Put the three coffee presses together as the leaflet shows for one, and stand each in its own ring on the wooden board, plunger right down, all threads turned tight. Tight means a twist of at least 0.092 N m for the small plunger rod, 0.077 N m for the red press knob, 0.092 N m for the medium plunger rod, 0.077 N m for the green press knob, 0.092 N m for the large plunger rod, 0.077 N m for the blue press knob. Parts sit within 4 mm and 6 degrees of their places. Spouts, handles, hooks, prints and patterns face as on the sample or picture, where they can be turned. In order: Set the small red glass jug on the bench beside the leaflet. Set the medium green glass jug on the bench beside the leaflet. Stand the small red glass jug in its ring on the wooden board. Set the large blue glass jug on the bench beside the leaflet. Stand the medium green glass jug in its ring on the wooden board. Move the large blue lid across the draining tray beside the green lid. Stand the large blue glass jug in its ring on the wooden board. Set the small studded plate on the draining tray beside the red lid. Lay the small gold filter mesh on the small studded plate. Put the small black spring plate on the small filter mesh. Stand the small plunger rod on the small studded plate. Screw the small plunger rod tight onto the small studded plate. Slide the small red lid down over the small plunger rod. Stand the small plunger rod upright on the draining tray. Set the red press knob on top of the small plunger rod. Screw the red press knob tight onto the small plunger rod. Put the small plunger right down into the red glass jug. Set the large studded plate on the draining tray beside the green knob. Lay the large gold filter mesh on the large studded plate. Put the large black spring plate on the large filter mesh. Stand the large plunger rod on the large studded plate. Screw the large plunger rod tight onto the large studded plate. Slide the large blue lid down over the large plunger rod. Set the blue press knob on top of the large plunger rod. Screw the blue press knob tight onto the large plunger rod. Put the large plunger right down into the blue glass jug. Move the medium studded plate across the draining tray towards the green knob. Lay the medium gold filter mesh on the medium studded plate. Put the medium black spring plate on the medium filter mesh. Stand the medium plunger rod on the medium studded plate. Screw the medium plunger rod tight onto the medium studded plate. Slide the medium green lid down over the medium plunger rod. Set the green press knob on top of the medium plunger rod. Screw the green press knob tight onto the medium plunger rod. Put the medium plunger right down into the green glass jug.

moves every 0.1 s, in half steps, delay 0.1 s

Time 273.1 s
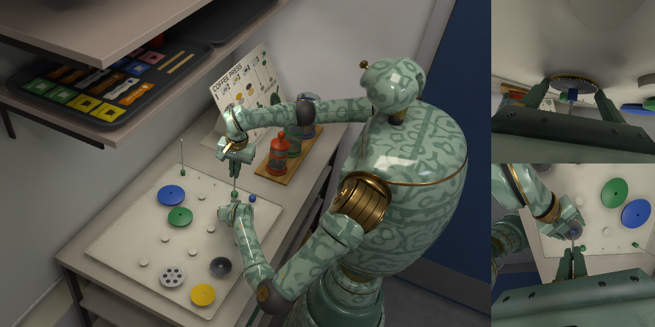C543 R504752502500600500405500531005e557718546 L506797504492571571401500490086e534756397

R500500500501546502500
R500500500501588502500
R502500499501610502500
R502500499498614501500
R502500499498614501500
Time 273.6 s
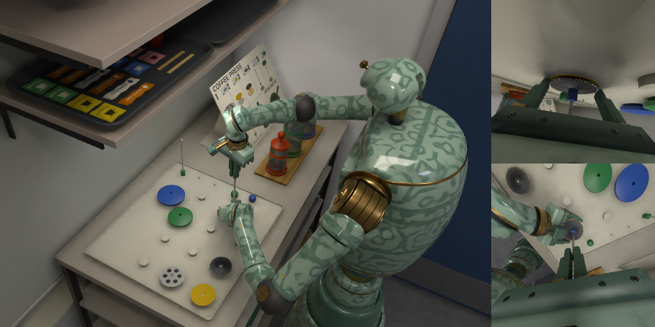C543 R504752502500600500434500575005e557713548 L506797505492570571401500490086e534756397

R502500499500614500500e499476508
R502500499500614500500
R502500496499614498500
R503502498497614500500
R502502496497614500500
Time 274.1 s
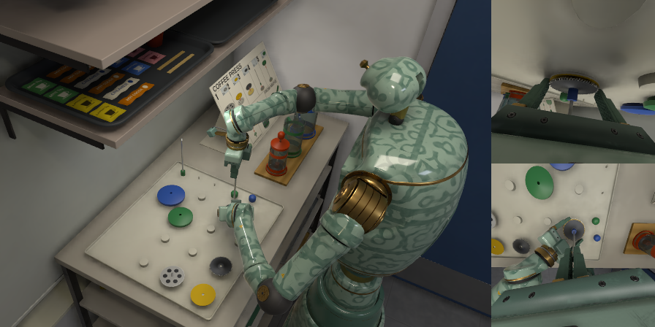C543 R504752503500600501532499595005e556706550 L506797505492570571401500490086e534756397

R502502496498616501500
R500502497498614501500
R500504497497614502500
R500504497497614502500
R500504497500614503500
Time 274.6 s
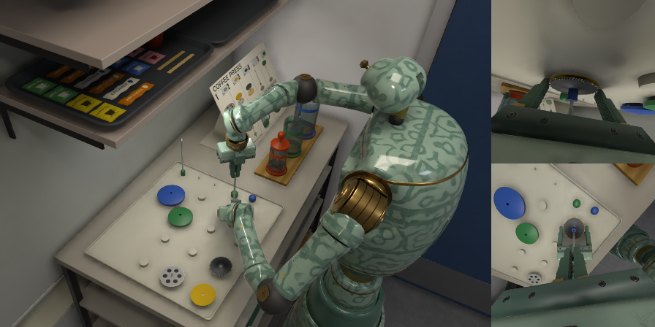C543 R504752502500600501598499520005e556697551 L506797504492570571401500490086e534756397

R499504498500614503500
R499504498500614503500
R500506500500616503500
R502506499500614500500
R502506499500614500500
